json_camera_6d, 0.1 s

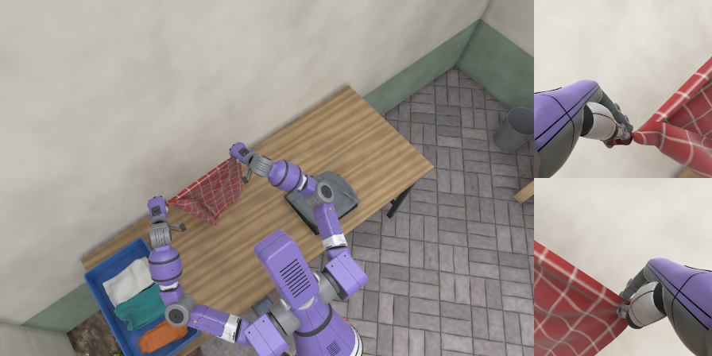R -134 -88 1727, -20 14 97, -64 -77 -2, 0, tips 16 49 121, 21 57 126, 3 51 124, -13 49 122. L -418 108 1639, -9 1 100, 33 95 2, 0, tips 14 -48 124, 22 -56 127, 1 -52 126, -13 -47 122. Base. Camera 1983, -5 -43 -90
{"right": {"position": [-0.134, -0.088, 1.727], "rotation": [-0.741, 0.626, -0.244, -0.642, -0.767, -0.020], "gripper": 0.000, "thumb": [0.016, 0.049, 0.121], "index": [0.021, 0.057, 0.126], "middle": [0.003, 0.051, 0.124], "ring": [-0.013, 0.049, 0.122]}, "left": {"position": [-0.418, 0.108, 1.639], "rotation": [0.941, -0.326, 0.088, 0.325, 0.945, 0.025], "gripper": 0.000, "thumb": [0.014, -0.048, 0.124], "index": [0.022, -0.056, 0.127], "middle": [0.001, -0.052, 0.126], "ring": [-0.013, -0.047, 0.122]}, "base": [0.000, 0.000, 0.000]}

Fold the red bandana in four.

{"right": {"position": [-0.139, -0.092, 1.726], "rotation": [-0.745, 0.628, -0.224, -0.638, -0.769, -0.035], "gripper": 0.000, "thumb": [0.020, 0.077, 0.104], "index": [0.020, 0.032, 0.114], "middle": [0.005, 0.044, 0.119], "ring": [-0.013, 0.049, 0.122]}, "left": {"position": [-0.423, 0.108, 1.645], "rotation": [0.927, -0.356, 0.121, 0.356, 0.934, 0.024], "gripper": 0.000, "thumb": [0.021, -0.088, 0.101], "index": [0.019, -0.027, 0.113], "middle": [0.005, -0.039, 0.118], "ring": [-0.013, -0.047, 0.122]}, "base": [0.000, 0.000, 0.000]}
